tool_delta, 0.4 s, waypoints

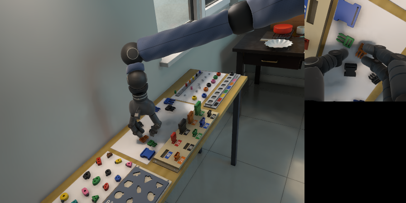R -127 634 772, -4 100 0, -97 -4 26, 28, tips 0 -26 177, 15 25 178, -15 25 178. Base. Camera 691, -8 53 85, 99 16 0

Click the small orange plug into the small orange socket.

R505529515504501525499t500500500i500500500m500500500 B500500500
